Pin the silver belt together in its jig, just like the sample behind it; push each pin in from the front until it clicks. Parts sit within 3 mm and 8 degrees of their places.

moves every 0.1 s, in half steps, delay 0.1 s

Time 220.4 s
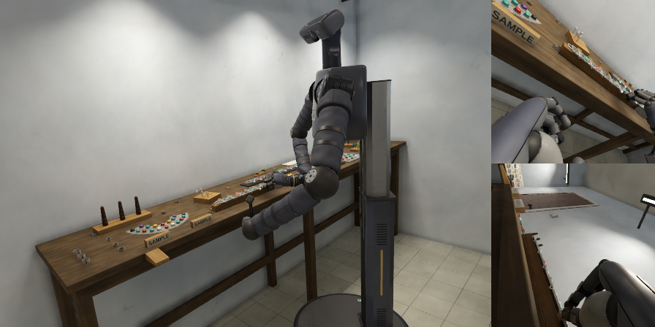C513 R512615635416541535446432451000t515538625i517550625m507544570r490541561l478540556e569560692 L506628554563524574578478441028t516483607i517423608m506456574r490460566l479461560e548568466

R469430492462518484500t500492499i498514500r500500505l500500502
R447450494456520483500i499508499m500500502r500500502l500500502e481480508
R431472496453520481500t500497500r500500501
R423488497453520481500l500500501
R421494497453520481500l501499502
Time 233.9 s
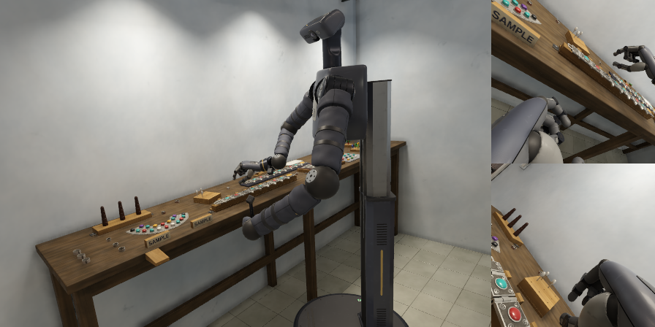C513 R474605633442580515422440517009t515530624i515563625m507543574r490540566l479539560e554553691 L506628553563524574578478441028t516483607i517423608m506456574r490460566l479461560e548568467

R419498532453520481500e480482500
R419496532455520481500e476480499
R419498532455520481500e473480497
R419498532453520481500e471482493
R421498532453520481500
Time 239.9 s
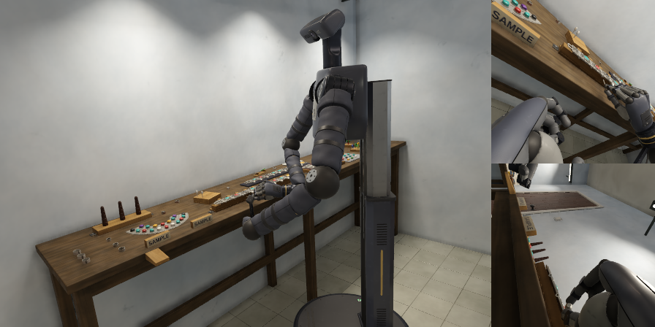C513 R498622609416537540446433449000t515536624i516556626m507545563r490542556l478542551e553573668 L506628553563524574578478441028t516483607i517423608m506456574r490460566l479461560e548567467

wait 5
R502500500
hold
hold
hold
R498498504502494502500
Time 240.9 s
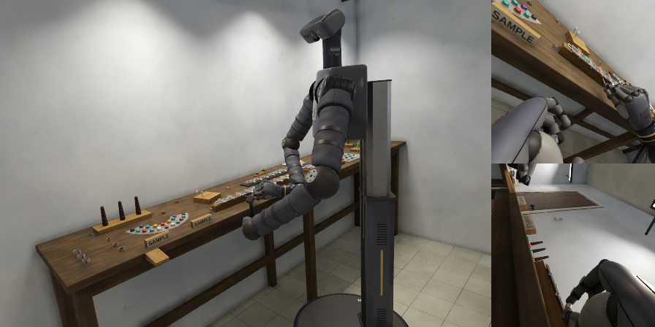C513 R498622609416537540446433449000t515536624i516556626m507545563r490542556l478542551e553573668 L506628553563524574578478441028t516483607i517423608m506456574r490460566l479461560e548567467

R499498508504488503500
R497498510502490502500
R495500509
R493500507
R493500507
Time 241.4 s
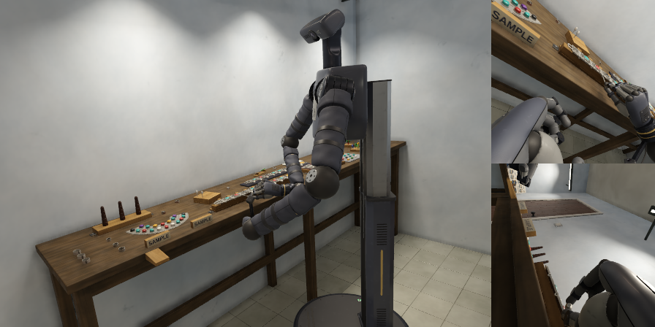C513 R497622610413536535450433445000t515536624i516556626m507545563r490542556l478542551e553571672 L506628553563524574578478441028t516483607i517423608m506456574r490460566l479461560e548567467

R495500507
R495500507
hold
hold
hold
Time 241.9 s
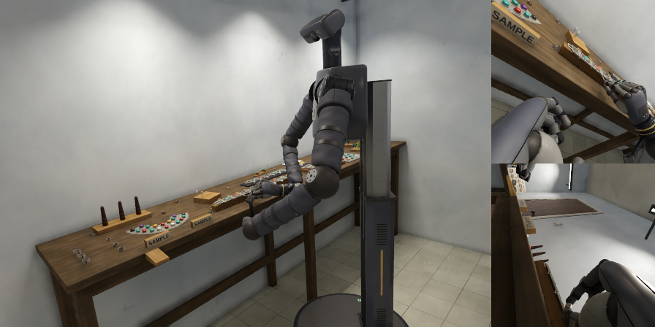C513 R496622612413536535450433445000t515536624i516556626m507545563r490542556l478542551e552570672 L506628553563524574578478441028t516483607i517423608m506456574r490460566l479461560e548567467

R495500505
R489500511e491492505
R486500516
R486500514
R489500511
R491498511t502509497i502490496r500501500
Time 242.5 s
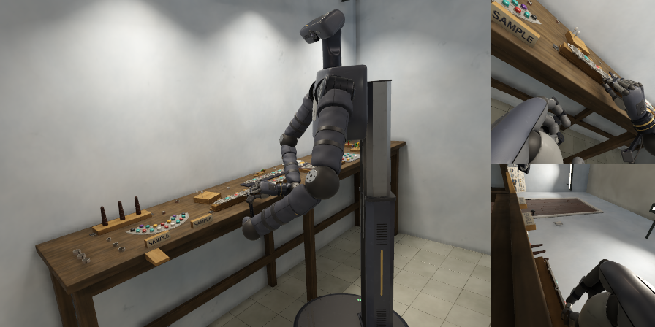C513 R493622614413536535450433445000t515536624i516556626m507545563r490542556l478542551e551569674 L506628553563524574578478441028t516483607i517423608m506456574r490460566l479461560e548568466

Rt501503499i501497499
R498500502t500499500i500501500r500499500
Rt499498500i499502500r500499500
R502500498t499497500i499503500
R511500489
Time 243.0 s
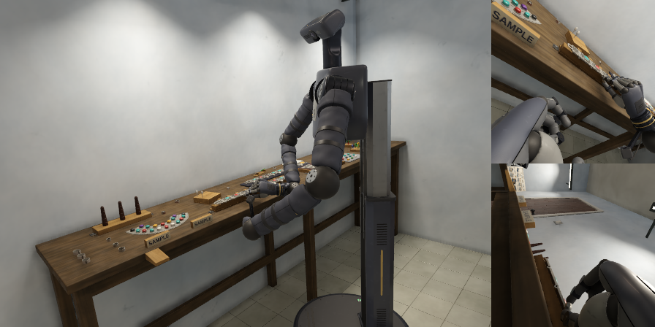C513 R492621615413536535450433445003t516534624i516558626m507545563r490542556l478542551e551568674 L506628553563524574578478441028t516483607i517423608m506456574r490460566l479461560e548568466

R520500479t500504500i501495500m499499512r500498510l501497509
R520500479i501495500
R514498486i501494500
R507498493t499504500i500495499
hold
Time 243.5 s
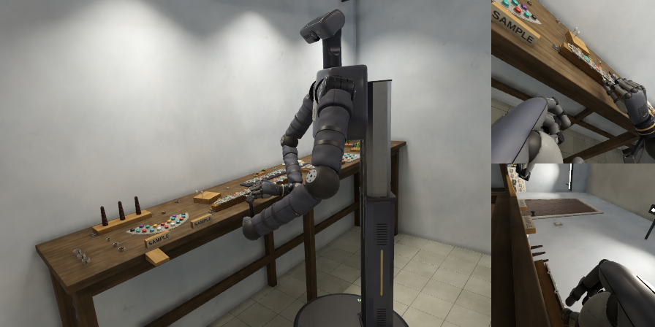C513 R496621611413536535450433445000t515537624i517553626m506544574r490540566l479539560e552570672 L506628553563524574578478441028t516483607i517423608m506456574r490460566l479461560e548568467

Rt500504500
Rt500504500i500499500
Rt500502500
R495500505t501505498i501494498m500500499r500500499l500500499
R489500509t501511496i502488496m501500497r500500497l500500497
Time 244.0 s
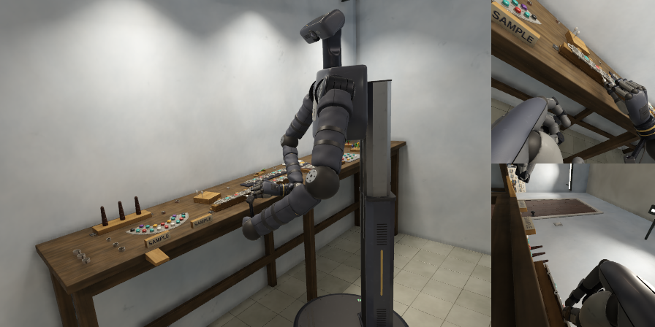C513 R495621612413536535450433445000t515540624i517552625m506544574r490540565l479539559e552570672 L506628553563524574578478441028t516483607i517423608m506456574r490460566l479461560e548568467

R486500514t501510497i502490497l501500497
R486500514t501504499i501496499m500500497r500500497l501501497
R486498514m500500497r500500497l501500498
R484498518t500509497i501490496m500500497r500501498l500501498
R480500521t500508498i501492497m500500497
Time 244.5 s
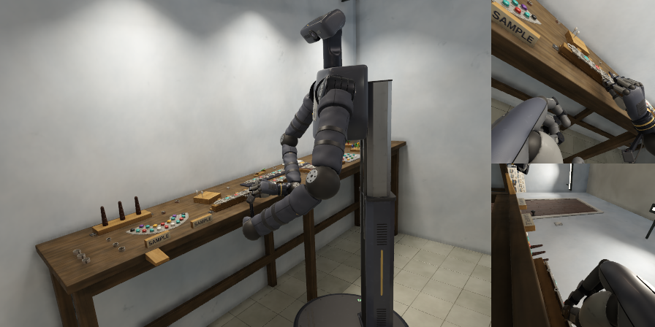C513 R493621614413536535450433444000t516541624i517551625m506544569r491540561l479540555e552569674 L506628553563524574578478441028t516483607i517423608m506456574r490460566l479461560e548568467

R480502521t499506499i500495499r499501499
R480500521t499505499i500499500m500500502r499500501l500499502e491488507
R482500520t499509498i501494498m500500504r500500503
R484500516t499509497i502489496m500500501r500500501l500500501
Rr500501499l500500499
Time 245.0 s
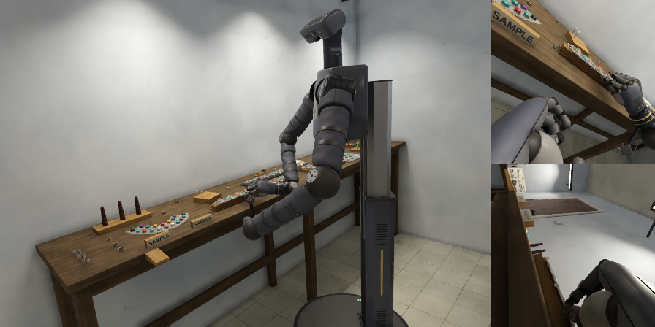C513 R491621616413536534450433444000t517542625i517553626m506544570r490540562l479540556e551567675 L506628553563524574578479441028t516483607i517423608m506456574r490460566l479461560e548568467

Rm500500498
hold
R488500514m500500499r500500499
R497500504l501501499
R503494494500500500500
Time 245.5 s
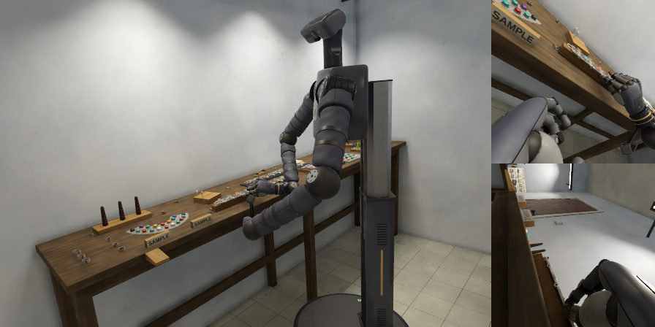C513 R491621616413536535450433444000t516542625i517552626m506544568r490541560l479540555e551567675 L506628553563524574578478441028t516483607i517423608m506456574r490460566l479461560e548568467

R505470491492502497500t499503499i501494498m500500501r500500501l500500501
R503444494483508492500t499495500i499504500m500500504r500499503l501499503
R492432497472514487500t500489500i499511500m500500506r500498504l500499504e495476523
R476434505462516484500t500489500i499511500l500499504e491474523
R457450513456518483500i499508500r500500502l500500502
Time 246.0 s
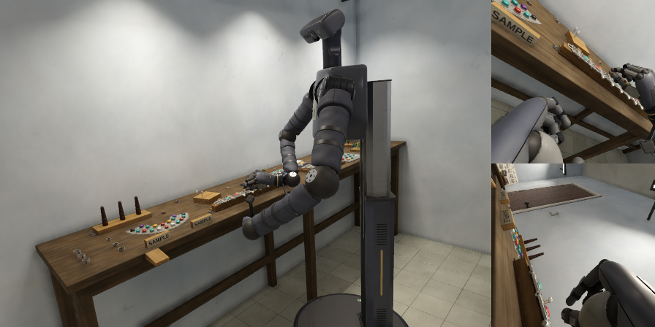C513 R488607616422553532438429467007t515531625i516562626m506544574r490539565l479539559e550563680 L506628553563524574578478441028t516483607i517423608m506456574r490460566l479461560e548568467

R446470521455520481500t500497500
R439484526453522481500r500501501
R437492526453522481500
R437496528453522481500e487482508
R435496528453520479500
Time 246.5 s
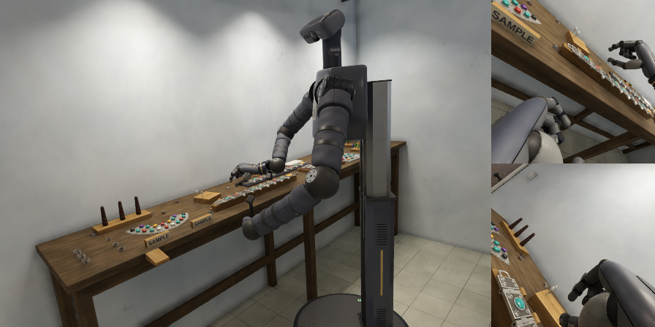C513 R474605621437575520425435507009t515530625i515564626m506544574r490540566l479539560e548559683 L506628553563524574578478441028t516483607i517423608m506456574r490460566l479461560e548568466

R433496528453520479500
R435498530455522479500
R435496530455522481500e486482504
R435496530453520481500e484480504
R435498530453520481500e482480502
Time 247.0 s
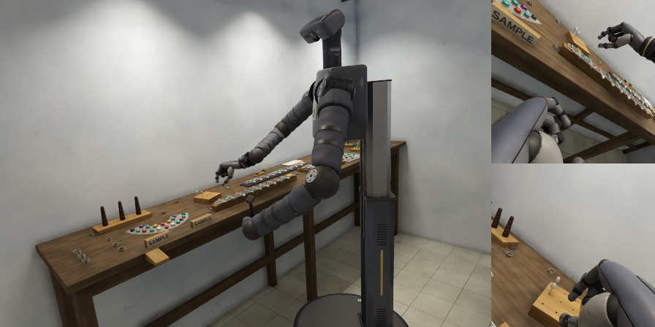C513 R457605628454588494420461546009t515530625i515564626m506544574r490540566l479539560e545554684 L506628553563524574578478441028t516483607i517423608m506456574r490460566l479461560e548567467

R437500530453520479500
R441498527455520481500
R447502527462518482500
R460512521470514487500
R475522513481510492500
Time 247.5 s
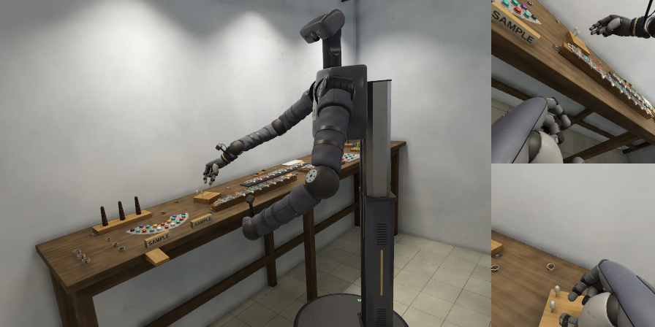C513 R442605634465588467426496567009t515530625i515564626m506544574r490540566l479539560e540551683 L506628553563524574578478441028t516483607i517423608m506456574r490460566l479461560e548567467

R489518505492504497500
hold
R502500500500500500500
R502500500
hold
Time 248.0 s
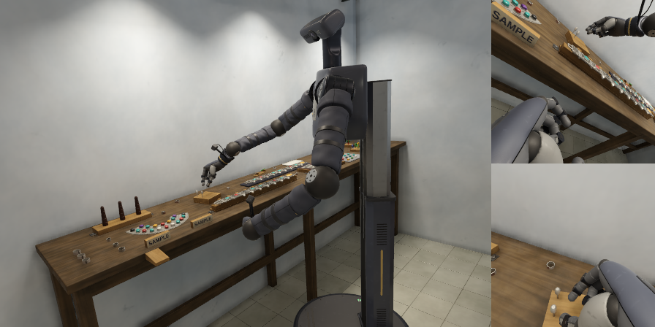C513 R440608635466587464427500569009t515530625i515564626m506544574r490540566l479539560e540552682 L506628553563524574578478441028t516483607i517423608m506456574r490460566l479461560e548567467

R498502498
R489510489500500498500
R478520481500500496500
R476524481501500494500
R482524486e479500476
R491520491500500498500
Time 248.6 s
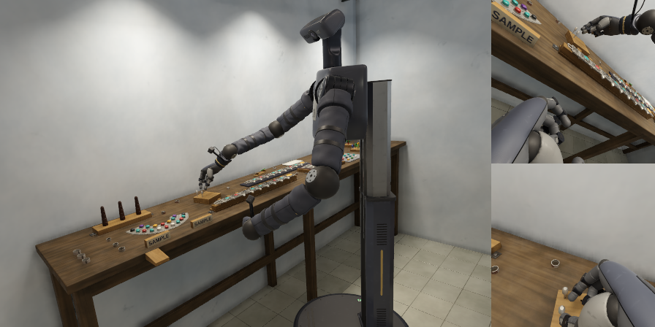C513 R436612631469588464427502569009t515530625i515564626m506544574r490540566l479539560e535553676 L506628553563524574578478441028t516483607i517423608m506456574r490460566l479461560e548567467

R496516497t500505500i501495500
R500512498t500506500i501494500
R500506498t500506500i501494500
Rt499506500i500494500
Rt500502499i500498499
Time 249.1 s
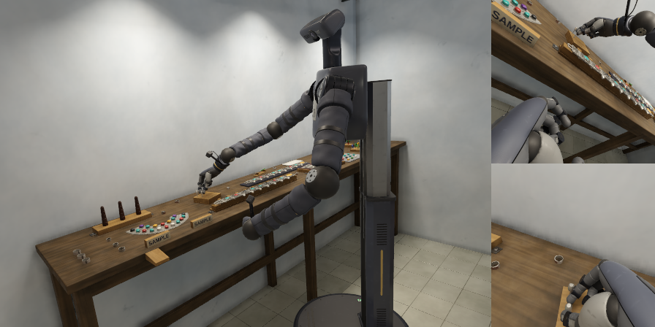C513 R435615630469588464427502569002t515535625i516558626m506544574r490540566l479539560e534554674 L506628553563524574578478441028t516483607i517423608m506456574r490460566l479461560e548567467

Rt501506497i501493497m500500499r500500499l500500499
Rt501511496i502489496m500500497r500500497l500500497
Rt501513495i502487495l501500497
Rt501513496m500500497r500500497
Rm500500497r500500497l501501498
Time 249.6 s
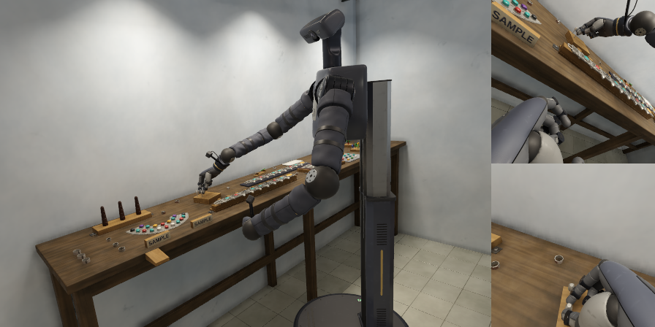C513 R435616630469588464427502569000t515536624i516557625m506544571r490540563l479539557e534554674 L506628553563524574578478441028t516483607i517423608m506456574r490460566l479461560e548568467

Rm500500497l500500498
R500496500t502513496m500500497r500500497l500500498
R500478500m500500497l500500498
R500458500m500500497r500501497l500501498
R504440498504498502500
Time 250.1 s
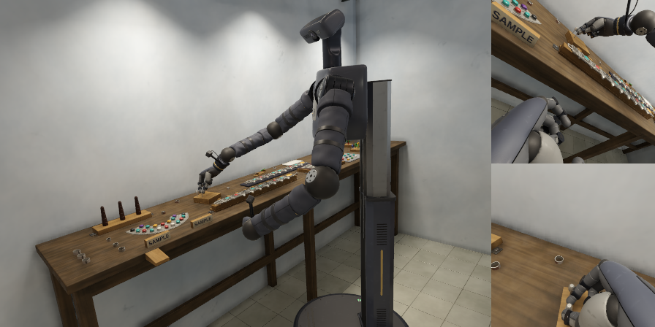C513 R435612630469588464427502569000t515536624i516557625m507544567r490540559l479540553e534552675 L506628553563524574578478441028t516483607i517423608m506456574r490460566l479461560e548567467

R513434490511494505500m500500497l500501498
R531444476526488511500r499501499e502482518
R550462464540482515500e503492512
R563482456549480518500e506506501
R567496454549480520500m500501499r500502499l500501499e505514493
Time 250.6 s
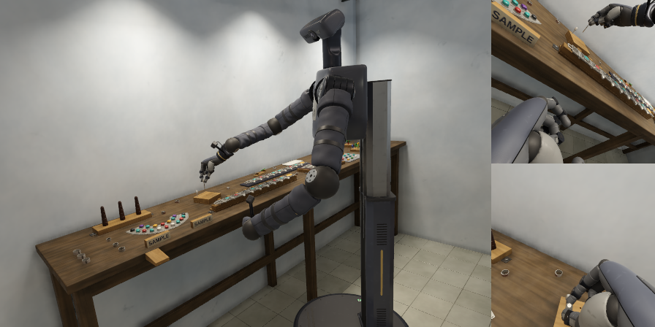C513 R443599625463591481422481559000t515536624i516557625m507544564r490541557l478541551e535550679 L506628553563524574578478441028t516483607i517423608m506456574r490460566l479461560e548568467

R567502454549478520500e503516490
R565504456551478520500e500518486
R565504456551478520500e498518480
R567504454549478520500e497518478
R567504456549478520500e495518476
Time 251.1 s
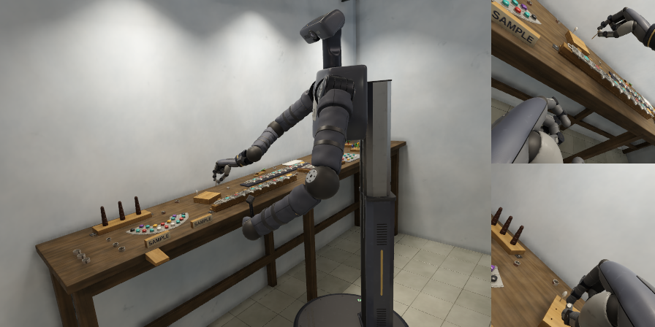C513 R462599613445582516421442521000t515536624i516557625m507545563r490543556l478542550e535554675 L506628553563524574578478441028t516483607i517423608m506456574r490460566l479461560e548567467

R567504458551478520500e495518472
R565504458551478520500e494518470
R565506458549480520500e492516469
R566512460549480520500e496520466
R564522462549480520500e517536474
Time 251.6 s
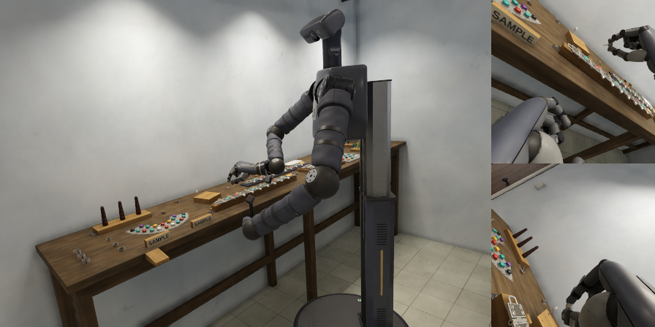C513 R478599604427559535432429480000t515536624i516557625m507545563r490543556l478542550e534559667 L506628553563524574578478441028t516483607i517423608m506456574r490460566l479461560e548567467

R558546465544480517500e542556477
R551570472538484514500e551560476
R530582484523490509500e549552474
R511580495
R498560500
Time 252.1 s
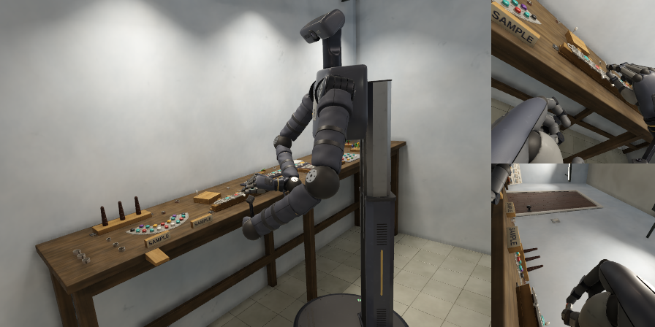C513 R490616597416536540446433449000t515536624i516557625m507545563r490543556l478542550e545573660 L506628553563524574578478441028t516483607i517423608m506456574r490460566l479461560e548567467

R494538503
R493520507
R493508511
R491502511
R491500509
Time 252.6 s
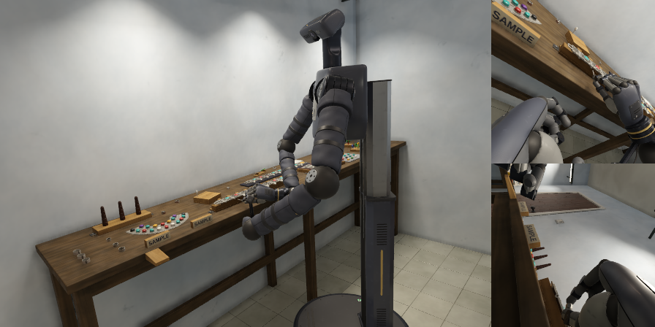C513 R488622598416537540446433449000t515536624i516557625m507545563r490543556l478542550e546574658 L506628553563524574578478441028t516483607i517423608m506456574r490460566l479461560e548567467

hold
hold
hold
R498498504500496500500
R497498508500492498500
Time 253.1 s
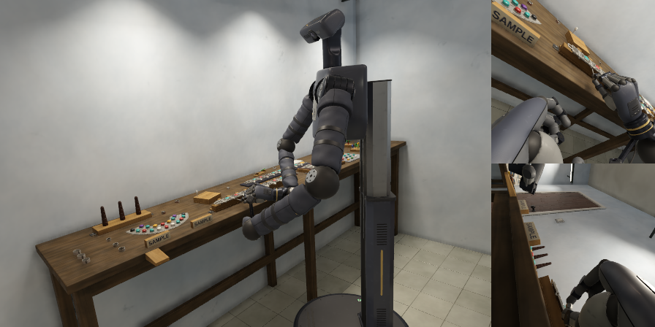C513 R487622600415537538447433448000t515536624i516557625m507545563r490543556l478542550e546573660 L506628553563524574578478441028t516483607i517423608m506456574r490460566l479461560e548567467

R497498508
R495500507
R493500505
R493500507
R495500507
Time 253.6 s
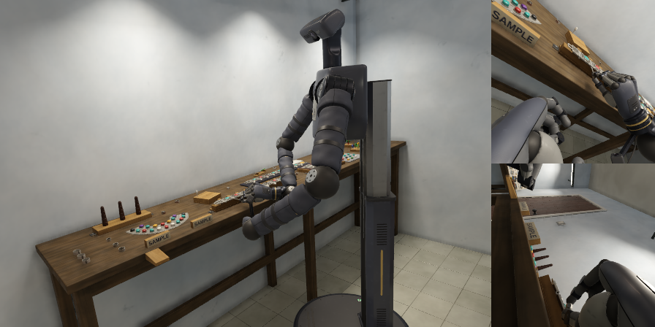C513 R486622601415538537447434447000t515536624i516557625m507545563r490543556l478542550e545572662 L506628553563524574578478441028t516483607i517423608m506456574r490460566l479461560e548567467

R497500506
hold
R498498500
hold
R500500500
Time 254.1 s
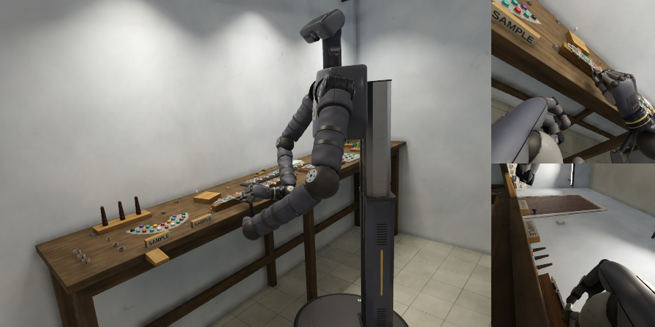C513 R485621602415538537447433447000t515536624i516557625m507545563r490543556l478542550e545571662 L506628553563524574578478441028t516483607i517423608m506456574r490460566l479461560e548567467

hold
hold
R495500507
R489500511
R486500514t503513496i502488496
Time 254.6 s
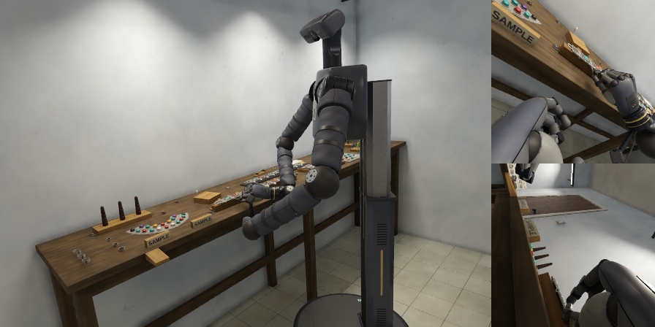C513 R484622603415538537447433447000t515536624i516557625m507545563r490543556l478542550e545571663 L506628553563524574578478441028t516483607i517423608m506456574r490460566l479461560e548567467

R488500514
R490498513e491492505
R490498513t501509497i501491497
R493500507t500503499i500497499
Rt500499500i500501500
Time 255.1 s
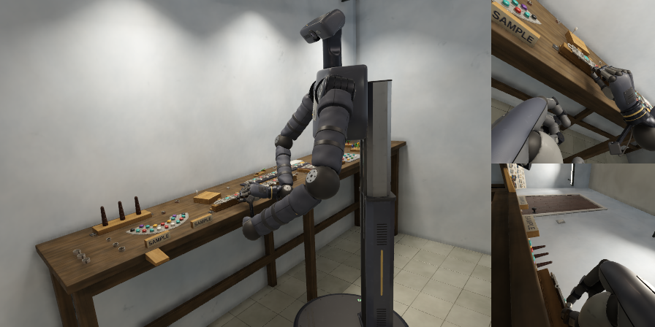C513 R482622605415538537448433447001t516536624i516558626m507545563r490543556l478542550e544569665 L506628553563524574578478441028t516483607i517423608m506456574r490460566l479461560e548568467

R498500502t500498500i500502500
R502500498t500497500i500503500
R511500489
R520500479t499504500i500495500m499498511r500497510l501497509
R520498481i500495500
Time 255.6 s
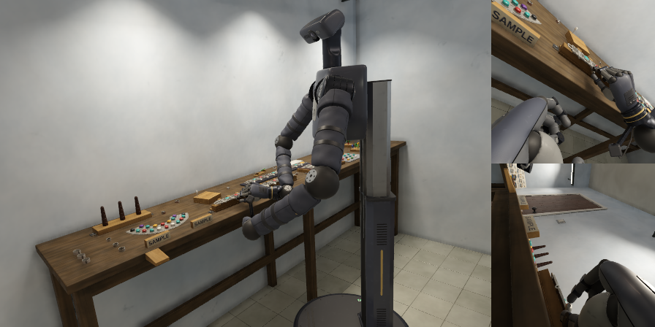C513 R484622603415538537447433447000t515535624i516558626m506543569r490541562l479540556e544571663 L506628553563524574578478441028t516483607i517423608m506456574r490460566l479461560e548568467

R514498486t499505500i500494500
Rt500504500i501494500
Rt500504500
Rt500504500
Rt500503499i501495499
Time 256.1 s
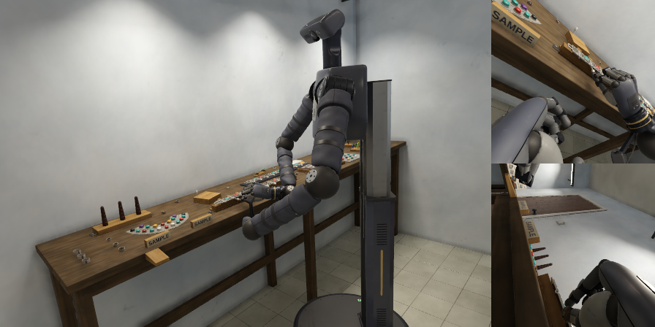C513 R485621602415538537447433447000t515540625i517553626m506543574r490540566l479539559e545571662 L506628553563524574578478441028t516483607i517423608m506456574r490460566l479461560e548568467

Rt501508497i502490497m501500498r500500498l500500499
R497498504t500505498i501493498m501500497r500500497l501500497
R489498509m500500497r500500497
R486498514m500500497r500500497l500500498
R488500514i500496499r500501498l500501498
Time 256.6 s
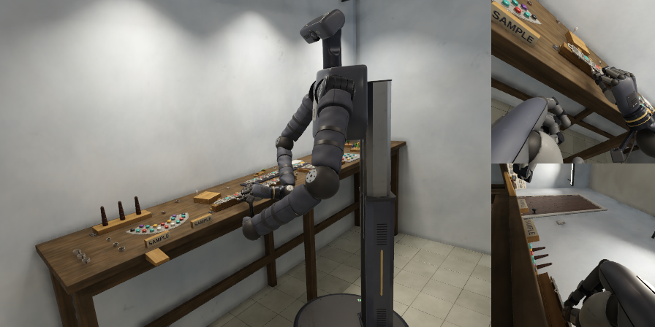C513 R484621603415538537447434447000t515540624i517550625m506544570r490540562l479539556e544571664 L506628553563524574578478441028t516483607i517423608m506456574r490460566l479461560e548568467

R488500516t501507498i501494498
R482500518t500508497i501492497m500500499r500501499
R479500523
R479500523t500510497i501492497
R481502522m500500499
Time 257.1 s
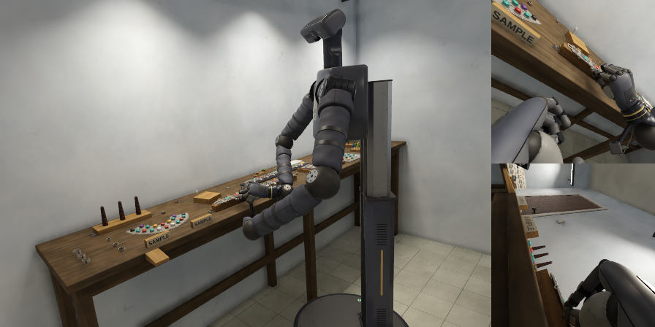C513 R481621606415538536448433447000t515538625i517548625m506544568r490541561l479540555e544569665 L506628553563524574578478441028t516483607i517423608m506456574r490460566l479461560e548568467

R482500520
R486500516
hold
hold
hold
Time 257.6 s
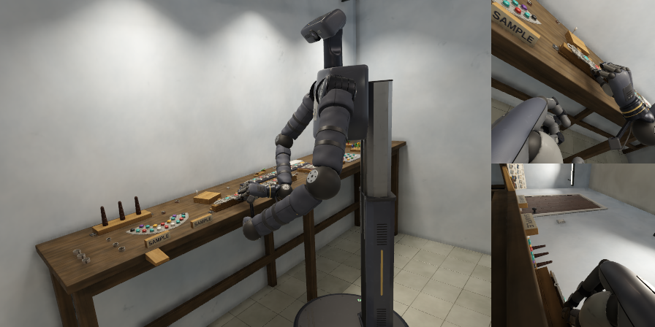C513 R480621607415538536448433447000t515538625i517548624m506544568r490541561l479540555e544569666 L506628553563524574578478441028t516483607i517423608m506456574r490460566l479461560e548568467

R497500504
R505494495500500500500e494498497
R505472491494502497500t500506498i500499499m500500502r500500501l500500501e493488507
R503446494483506492500t501498499i499509501m500500504r500499503l500500502e494482519
R492432503473512489500t501492500i498517502m500500506r500498504l500500503e495478529
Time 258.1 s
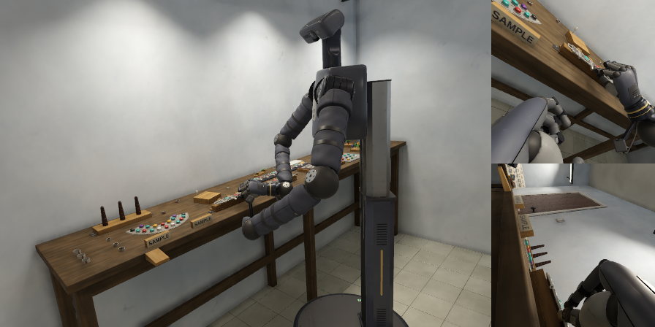C513 R481613606418545535443431454000t515537624i517551626m506543571r490540563l479540557e543567668 L506628553563524574578478441028t516483607i517423608m506456574r490460566l479461560e548567467

R479432513462516484500t500492500i498513501r500499503l500500502e498478531
R461450525456520483500i499509499r500500502l500500502e499480528
R448470535455522481500e499480524
R443486541455520481500l500499501e499482522
R439492544453520481500e501480522
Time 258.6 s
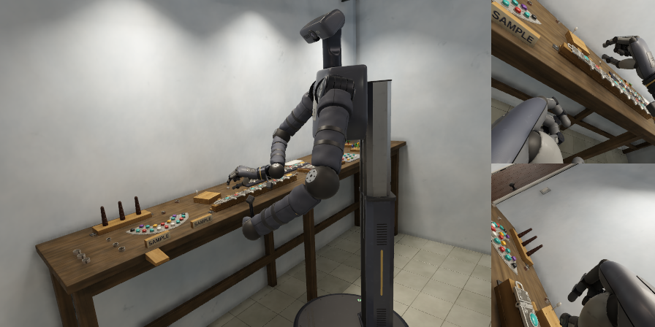C513 R471605612432568527428431491009t515530625i515563625m506544574r490540566l478540559e542561675 L506628553563524574578478441028t516483607i517423608m506456574r490460566l479461560e548568467

R439496546453520481500e500482520
R439496546453522481500e498480518
R439496548453522481500e496482517
R437496546453520481500e496480515
R439498546455520481500e493480513
